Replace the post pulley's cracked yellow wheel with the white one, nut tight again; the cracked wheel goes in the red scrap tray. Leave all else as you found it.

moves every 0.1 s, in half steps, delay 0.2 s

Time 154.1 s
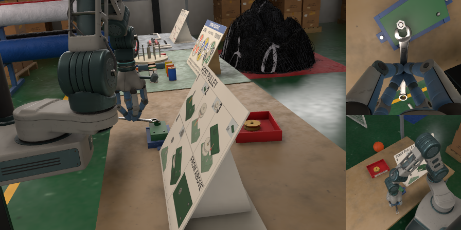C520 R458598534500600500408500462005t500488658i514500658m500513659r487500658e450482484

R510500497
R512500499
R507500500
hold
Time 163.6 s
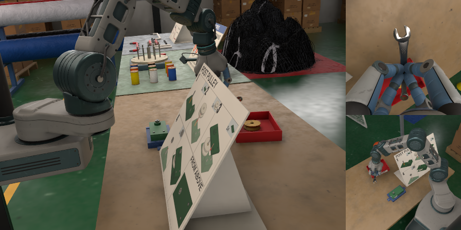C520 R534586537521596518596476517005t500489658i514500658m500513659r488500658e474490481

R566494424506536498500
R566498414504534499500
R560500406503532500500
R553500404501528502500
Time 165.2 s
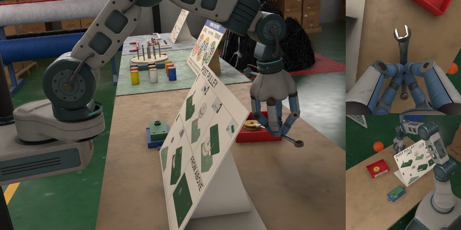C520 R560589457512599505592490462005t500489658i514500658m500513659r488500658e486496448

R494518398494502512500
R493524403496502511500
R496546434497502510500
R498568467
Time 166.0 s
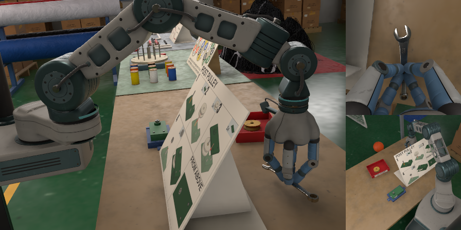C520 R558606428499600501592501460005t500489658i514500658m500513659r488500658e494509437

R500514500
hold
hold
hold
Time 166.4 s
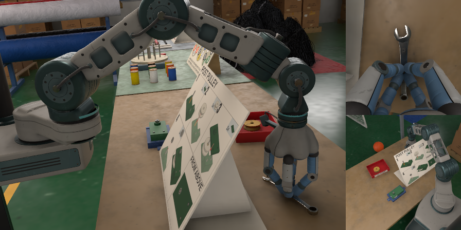C520 R558611428501600500592499460005t500489658i514500658m500513659r488500658e495510437

R500500500500500500500
hold
hold
hold
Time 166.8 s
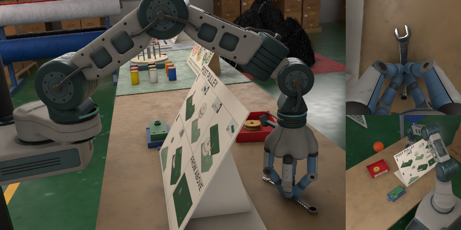C520 R558611428501600499592499460005t500489658i514500658m500513659r488500658e495510437

Rt500523485i468500476m500465474r532500476
R498502501501500502500t500508493i484500488m500482487r515500488
Rt500487498i508500497m500508496r490500497
Rt500481500i520500500m500521499r477500500
Rt500478501i523500501m500524500r475500501
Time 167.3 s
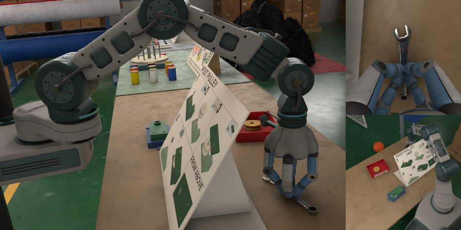C520 R558611428500600500592500460007t500488656i515500656m500514657r488500656e495510437

Rt500482502i518500502m500520502r480500502
Rt500492501i507500501m500508501r492500501
Ri501500500m500501500r499500500
Rt500501500
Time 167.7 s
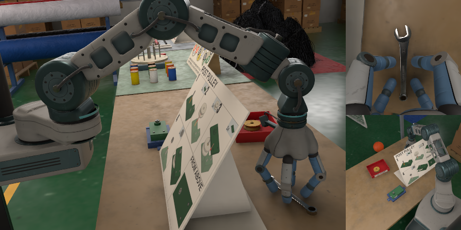C520 R558611428500600500592500460053t500464657i536500657m500536657r464500657e495510437

hold
R500490500m500499500r501500500
R500462500
R500436500
R501418502
R503412510500500497500
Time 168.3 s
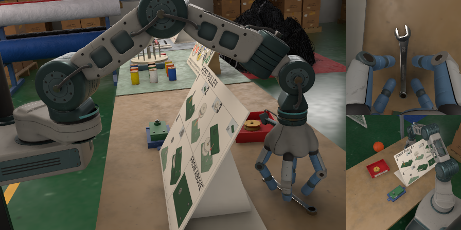C520 R558606428500600500592500460051t500465657i535500657m500535657r465500657e493507437

R507412527502500489500
R510414547503500480500
R516418563503500473500
R519422570500500470500
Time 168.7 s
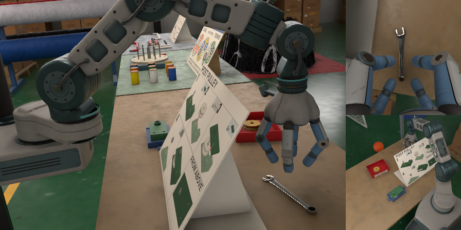C520 R559588432506600501591495460051t500465657i535500657m500535657r465500657e486497440

R519426570502500469500
R518432564501500472500
R515442554502500476500e460478512
R513456545501500482500
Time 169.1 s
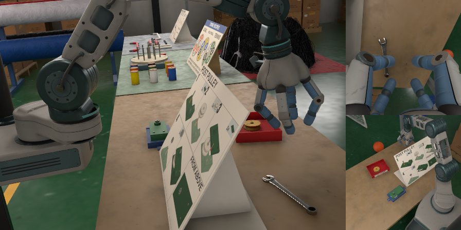C520 R563571446528596501588475460050t500465657i535500657m500535657r465500657e475487445

R507468530502500486500
R505480521501498492500
hold
R501498502
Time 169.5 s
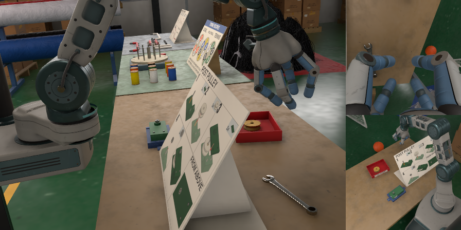C520 R566563455540592502584465459050t500465657i535500657m500535657r465500657e470485447

R500500500
hold
hold
hold
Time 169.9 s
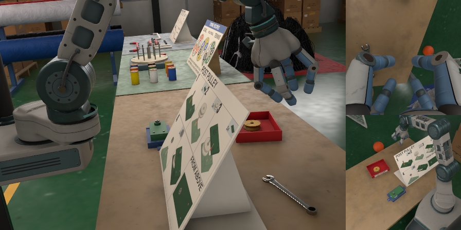C520 R566562455540592503584464460050t500465657i535500657m500535657r465500657e470485447

hold
hold
hold
hold
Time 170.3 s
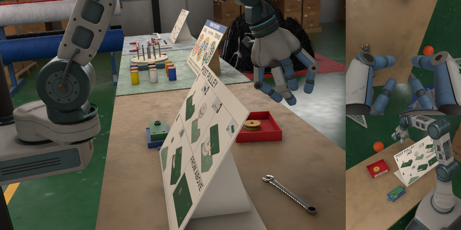C520 R566562455540592503584464460050t500465657i535500657m500535657r465500657e470485447

hold
hold
hold
hold
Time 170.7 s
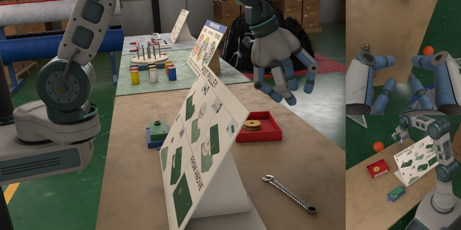C520 R566562455540592503584464460050t500465657i535500657m500535657r465500657e470485447

done
